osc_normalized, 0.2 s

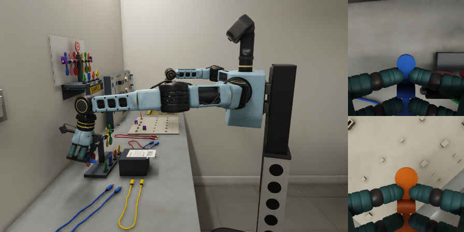R 579 -333 146, 19 -9 -98, -42 -91 0, 3, tips 19 -9 108, 19 10 108, -19 10 108, -19 -10 108. L 579 509 95, 20 6 -98, 25 -97 -1, 3, tips 19 10 109, 19 -10 108, -19 -10 108, -19 10 108. Base. Camera -14 1159 470, 33 -91 -24, -94 -34 0

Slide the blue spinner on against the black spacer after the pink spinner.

[0.000, 0.000, 0.000, 0.000, 0.000, 0.000, 1.00, 0.000, 0.000, 0.000, 0.000, 0.000, 0.000, 0.000, 0.000, 0.000, 0.000, 0.000, 0.000, 0.000, 0.000, 0.000, 0.000, 0.000, 0.000, 1.00, 0.000, 0.000, 0.000, 0.000, 0.000, 0.000, 0.000, 0.000, 0.000, 0.000, 0.000, 0.000, 0.000, 0.000, 0.000]
